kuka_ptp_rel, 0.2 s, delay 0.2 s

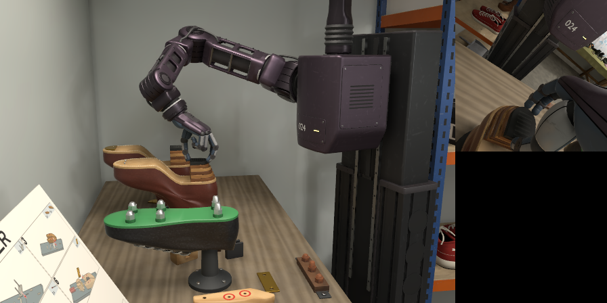R joints 119 41 -130 109 144 -74 -109, 360 -130 208, 0 -1 -100, -88 47 0, 40, tips 13 13 104, 20 66 105, 5 65 105, -8 34 53, -18 33 48. Torso joints 653. Base. Camera 689 864 456, -37 -90 -22, -92 38 -1

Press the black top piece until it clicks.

GRIP(41.7)
SET_thumb({thumb_x -0.8, thumb_y -3.4, thumb_z 0.2})
SET_index({index_x -0.1, index_y 4.5, index_z 0.5})
SET_middle({middle_x 0.0, middle_y 2.8, middle_z 0.3})
